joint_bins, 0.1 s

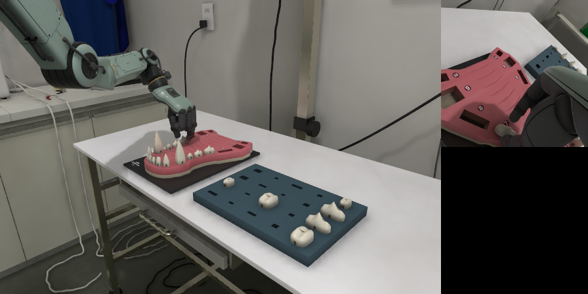R joints -43 31 59 -36 -100 104, 579 294 833, 0 0 -100, 44 -90 0, 11, tips 19 35 149, 21 78 150, 8 51 85, -13 49 78. Torso joints 717. Camera 138 -660 1209, 48 79 -38, 85 -53 -3

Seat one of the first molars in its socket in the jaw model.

131 123 143 127 121 121 22 128 128 128 128 128 128 128 129 129 128 128 128 128
